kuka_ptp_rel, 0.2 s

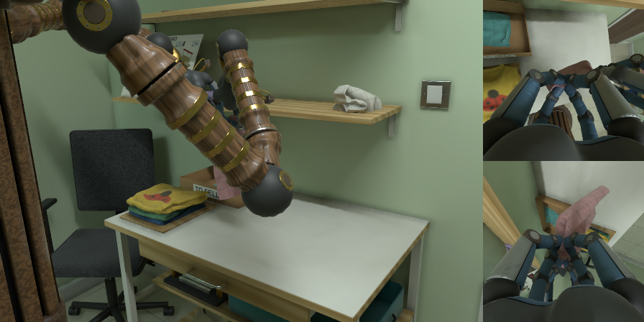R joints 46 37 -64 133 40 -104 -90, 629 -94 379, 47 34 -81, -73 67 -15, 6, tips 0 -14 175, 10 1 173, 1 12 174, -10 -4 174. L joints 39 100 -104 130 54 -55 -126, 630 -6 383, 46 -35 -81, 49 -67 56, 4, tips 0 12 175, 11 3 173, -2 -12 174, -12 0 175. Torso joints 452. Base. Camera -358 -874 617, 76 59 -28, 61 -79 -4

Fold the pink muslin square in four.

R: PTP_REL {A1 4.18, A2 1.97, A3 -1.97, A4 -1.74, A5 5.10, A6 0.48, A7 0.33}
R: GRIP(0.0)
L: PTP_REL {A1 -3.94, A2 -0.59, A3 -0.38, A4 -3.32, A5 4.49, A6 -0.20, A7 -0.73}
L: GRIP(0.0)
